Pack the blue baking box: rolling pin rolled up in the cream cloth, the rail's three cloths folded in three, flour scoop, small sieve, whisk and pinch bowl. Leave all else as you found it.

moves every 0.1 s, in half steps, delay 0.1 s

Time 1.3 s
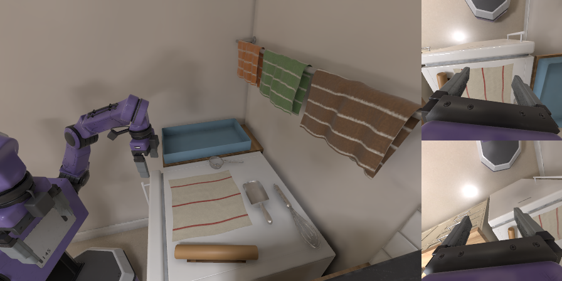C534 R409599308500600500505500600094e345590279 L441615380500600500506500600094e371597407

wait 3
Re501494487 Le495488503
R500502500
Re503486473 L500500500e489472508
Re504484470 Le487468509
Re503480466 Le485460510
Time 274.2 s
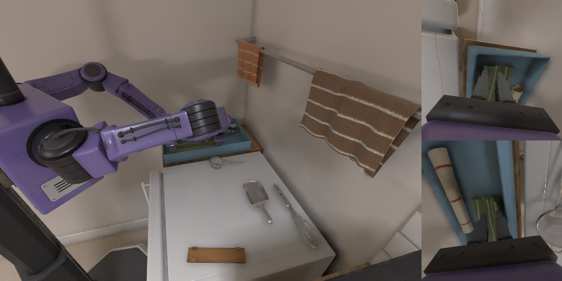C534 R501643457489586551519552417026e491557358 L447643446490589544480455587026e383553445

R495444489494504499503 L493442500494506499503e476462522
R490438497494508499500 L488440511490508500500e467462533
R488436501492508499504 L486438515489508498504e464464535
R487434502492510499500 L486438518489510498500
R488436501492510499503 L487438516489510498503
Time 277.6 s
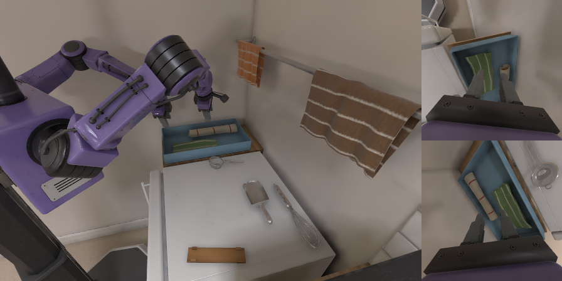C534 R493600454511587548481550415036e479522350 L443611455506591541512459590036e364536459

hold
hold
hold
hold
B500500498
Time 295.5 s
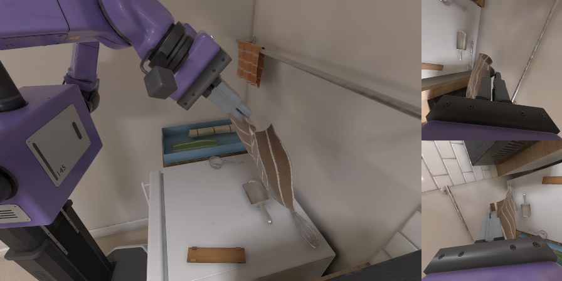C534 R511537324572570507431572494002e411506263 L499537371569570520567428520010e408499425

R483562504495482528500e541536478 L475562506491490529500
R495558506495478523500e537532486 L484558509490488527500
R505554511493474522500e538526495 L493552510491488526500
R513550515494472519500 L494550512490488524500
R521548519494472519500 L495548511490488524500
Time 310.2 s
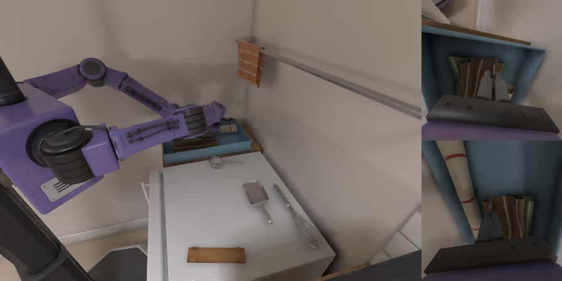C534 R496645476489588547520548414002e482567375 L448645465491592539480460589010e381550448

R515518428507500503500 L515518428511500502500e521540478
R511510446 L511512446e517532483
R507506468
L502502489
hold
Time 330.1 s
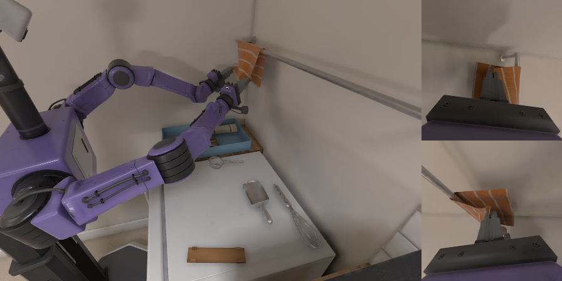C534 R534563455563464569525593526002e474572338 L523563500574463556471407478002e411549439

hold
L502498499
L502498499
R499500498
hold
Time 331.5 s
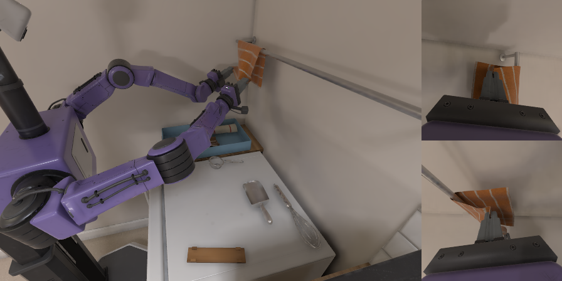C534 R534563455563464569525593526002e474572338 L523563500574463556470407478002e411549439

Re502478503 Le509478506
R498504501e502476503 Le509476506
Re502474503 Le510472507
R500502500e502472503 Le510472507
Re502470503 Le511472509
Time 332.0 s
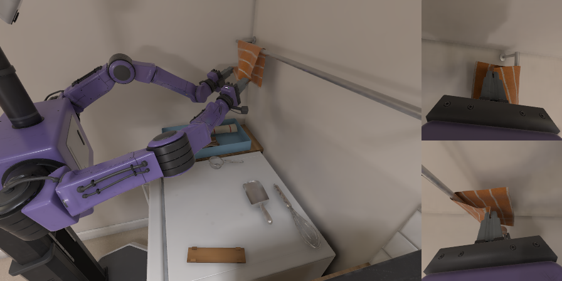C534 R534563455563464569525593526002e474568339 L523563500574463556471407478002e413545440

Re501472504 Le510474507
R500500500e501474504 L500500500e509476506
Re501476504 Le508480504
R500498500
Re500484503 L500498500e505486504
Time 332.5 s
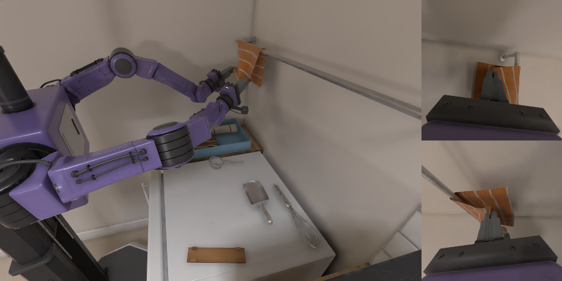C534 R534563455563464569525593526002e474562340 L523563500574463556471407478002e415540441

hold
hold
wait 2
L500500500
hold
hold
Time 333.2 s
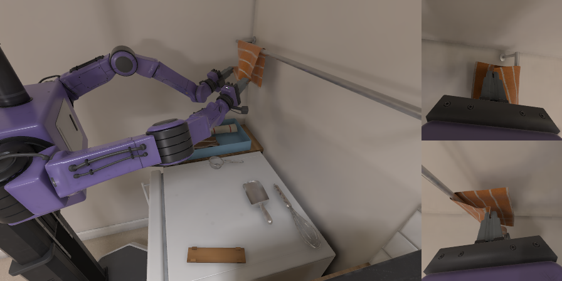C534 R534563455563464569525593526002e474560340 L523563500574463556470407478002e416538442

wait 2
R488498494490490507500 L484498494491494509500
R477496489480480514500 L468496486484488519500
R469492480474474518500 L455492478478482525500
R463488475471470521500 L448488471475480527500
R463488475471470521500 L445490468475480527500e452418470
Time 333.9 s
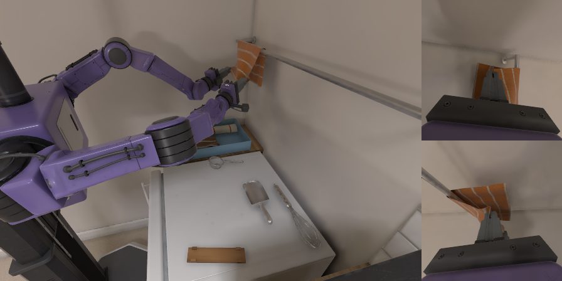C534 R531562454558475578516597519002e476556334 L518562498573475563480403484002e414531439

R462490478468470520500 L446492469475480527500e447424481
R465492481468470520500 L446494469474480528500e447430484
R465490481468470520500 L445492468472480527500e447436477
R467488477467474519500 L443488464470480526500e448440471
R469488473464480518500 L442488460468480525500e448446471
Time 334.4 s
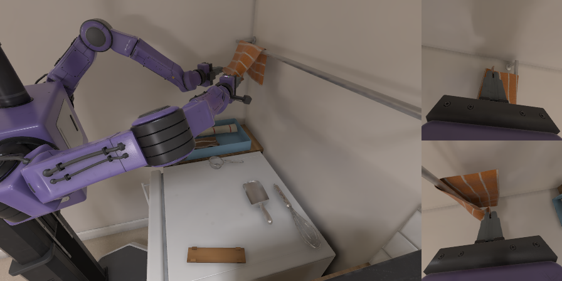C534 R524560449543500590500600500002e477545322 L508561492566500575499400500002e404516434

R472486471463486517500 L443486457466480524500e447450477
R475486471462488515500 L442486456466480524500e448454485
R476486470460490513500 L440486454466480524500e448460495
R476484470460490513500 L441486451466480524500
R479484466460490513500 L440488447463480524500
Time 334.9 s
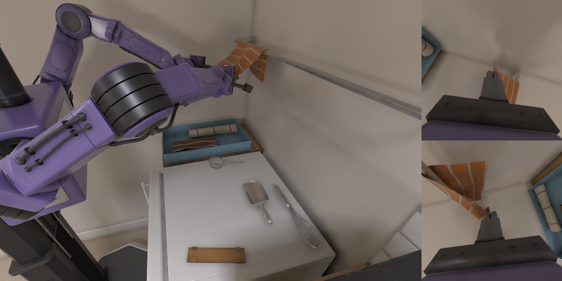C534 R518558444532527591491596474002e470527318 L496558483553527580514404523002e393506429

R479484463459490514500 L438486441463480524500
R478486459459494514500 L435486433462482522500
R477486457459498514500 L432486428462486522500e452476515
R477486453459500512500 L429486420461488521500e449478514
R477484450459502512500 L429486413459488519500e452480512
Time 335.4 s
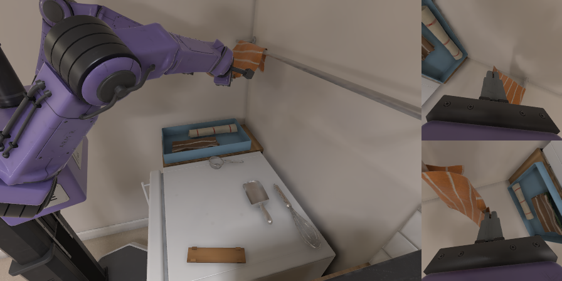C534 R514555436524553581484585449002e459514321 L484555471538553576523415548002e384500430

R483488448459502512500 L438490412459488519500e466486507
R489492446459502512500 L452492414461490521500e480494507
R500500451462504512500 L471498420464492518500e496500505
R510506456465504510500 L487504426467494516500
R517510461468506510500 L496510432469496512500
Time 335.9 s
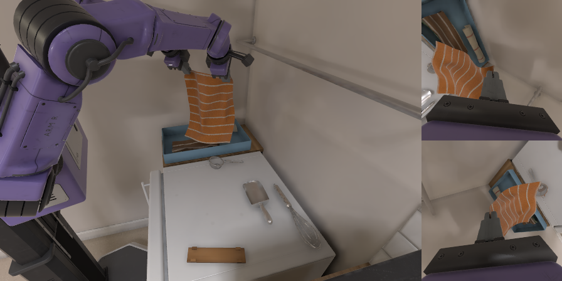C534 R511553426520575564477567429002e451508324 L473553454526575561529433569002e377497431

R523512464470506509500 L501514436471496511500
R528514463471506511500 L504514436471498511500
R531516464473506510500 L507516437471498511500
R538518463479506508500 L515516438472500512500
R546520465486506505500 L526518443474500511500
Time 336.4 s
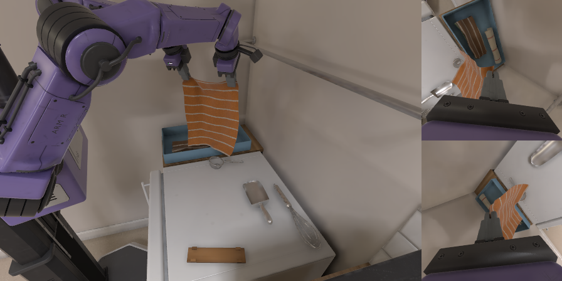C534 R516556419516587547470550418002e452510330 L473556441518587546532451581002e381499431

R556520465490506503500 L538522446475502510500
R559522466494506502500 L546522450477502509500
R546516475496506501500 L538516463
L522510479490502503500
hold
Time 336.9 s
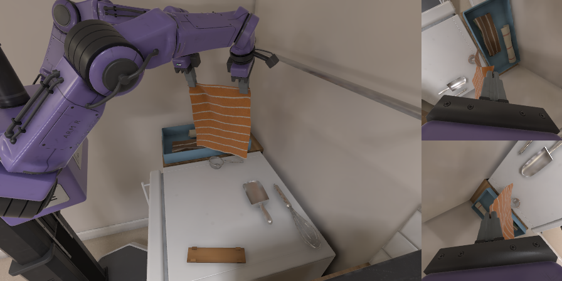C534 R527560413516590541466544417002e457515332 L481560432512594532535465587002e391504431

hold
hold
hold
hold
hold
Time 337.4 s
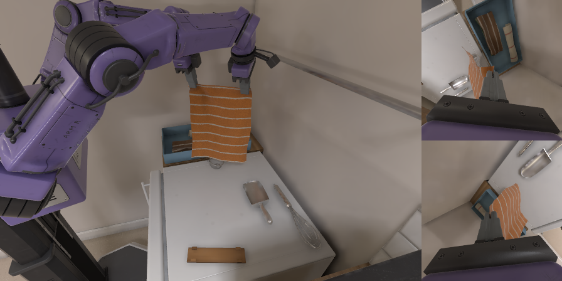C534 R527560412517590540465544417002e457516332 L481560431513594531536467587002e392505431

R502502499 L503500500
R500500500
R501500502
hold
hold
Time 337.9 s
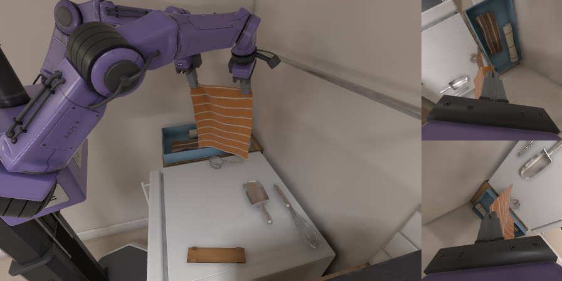C534 R527560412517590541465544417002e457516332 L481560431513594531536467587002e392505431

hold
hold
hold
hold
hold
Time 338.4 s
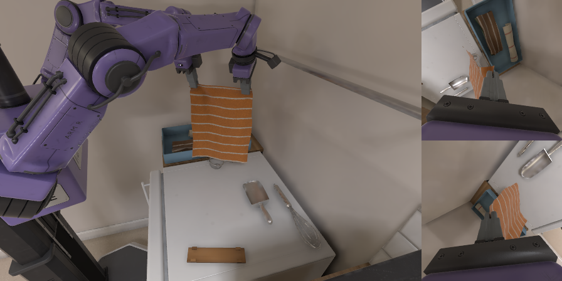C534 R527560412517590541465544417002e457516333 L481560431513594531536467587002e392505431

hold
hold
hold
hold
hold
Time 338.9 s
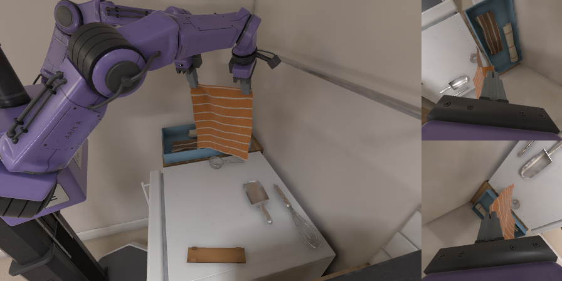C534 R527560412517590541465544417002e457516333 L481560431513594531536467587002e392505431

hold
hold
hold
hold
hold
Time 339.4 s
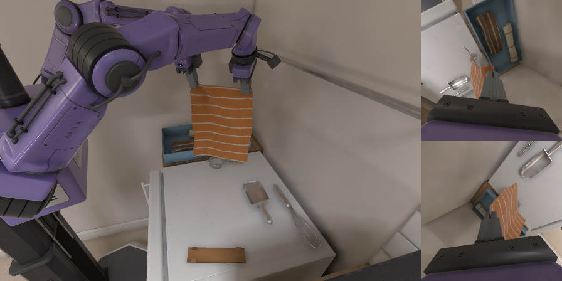C534 R527560412517590541465544417002e457516333 L481560431513594531536467587002e392505431

B500500501
B500500508
B499500522
B499500539
R495500506 L496500505 B498500553
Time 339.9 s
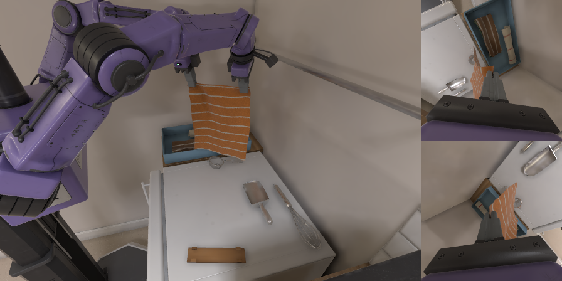C534 R525560418515590542469544416002e458516335 L478560435511594532532466588002e390505431

L496500508 B498500562
R495500506 L495500506 B498500569
B498500572
R500498500500498500500 B498500571
B498500565
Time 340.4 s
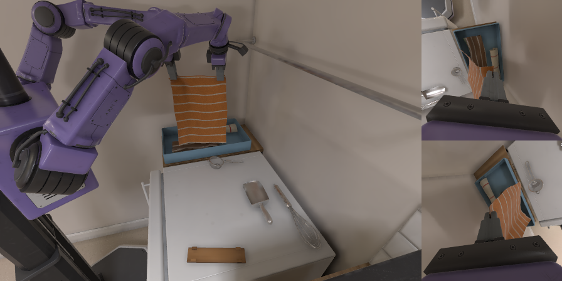C534 R504560456505590543490544411002e460516357 L455560461504594533510467594002e371505435

B498500557
R500500497 B498500545
B499500531
R504500495 B500500515
R505500494 L507500495
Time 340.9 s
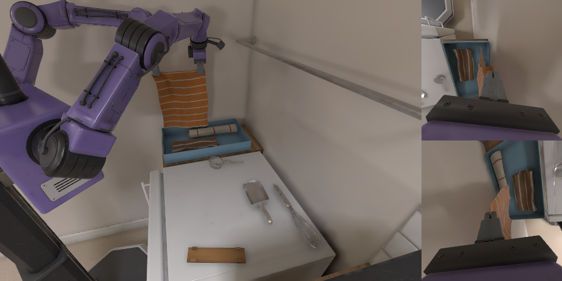C534 R484560478497590543506544410002e458516375 L435560475498594533493467594002e355505435

R507500495
hold
hold
hold
hold
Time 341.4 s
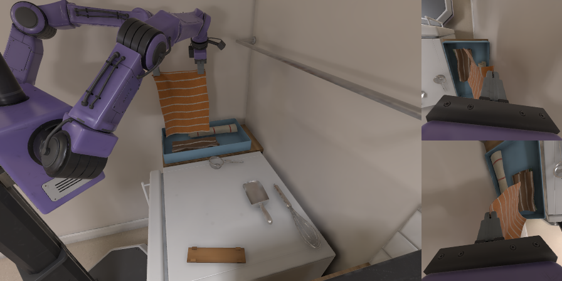C534 R485560478496590544506544410002e458516375 L436560474498594533494467594002e355505434

hold
hold
hold
hold
hold
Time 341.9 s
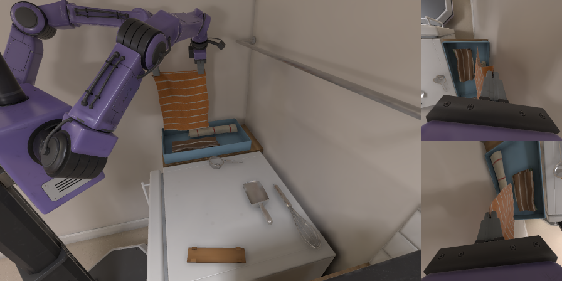C534 R485560478496590544506544410002e458516375 L436560474498594533494467594002e355505434

R511502505500496500500 L510502500500496500500
R521504509500494500500 L522504499500494500500
R531508512500492500500 L532508500500492500500
R533512516500490500500 L536512499501490502500
R530516518502490499500 L533514499503490500500
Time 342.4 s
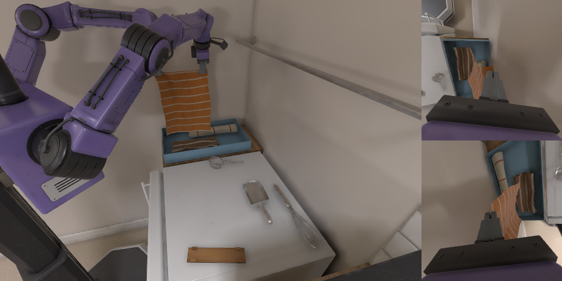C534 R488561479495590543509544410002e459519377 L439561474497594533491467594002e359507434

R524518517502490499500 L528516498503490500500
R520522515502490499500 L522520497502488499500
R518526514500488500500 L519524496500488500500
R515532518500488500500 L519532496500488500500
R514536520500488500500 L518536497500488500500
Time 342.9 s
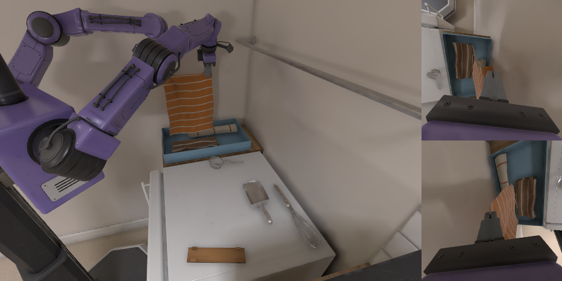C534 R493565482492590543516544412002e461527383 L444565474494594534484466593002e366511433

R509528516 L512528499
hold
hold
L499500498
hold
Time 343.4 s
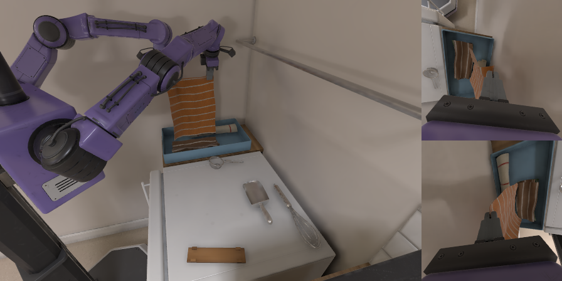C534 R494569485490590543520544412002e462535388 L446569474492594533480466592002e369514433

hold
hold
hold
hold
hold
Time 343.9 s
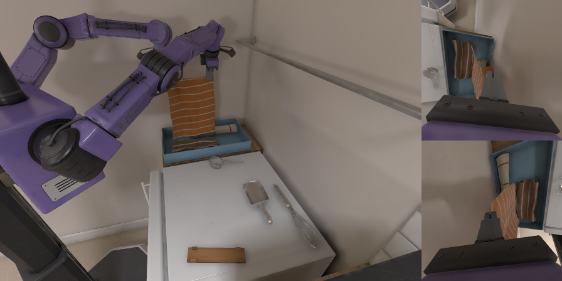C534 R494569485490590543520544412002e462535388 L446569474492594533480466592002e369514433

hold
hold
hold
hold
hold
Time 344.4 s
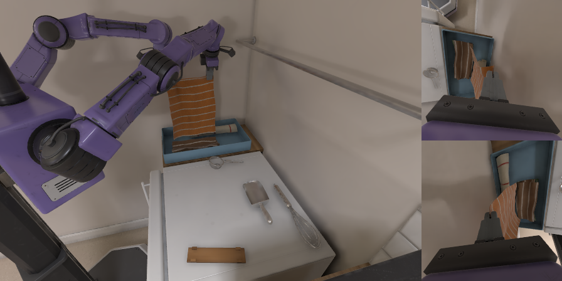C534 R494569485490590543520544412002e462535388 L446569474492594533480466592002e369514433

hold
hold
hold
hold
hold
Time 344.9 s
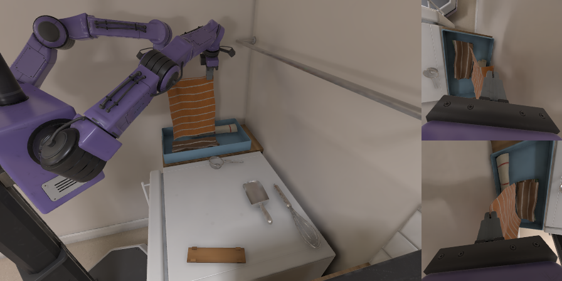C534 R494569485490590543520544412002e462535388 L446569474492594533480466592002e369514433

hold
hold
hold
hold
hold
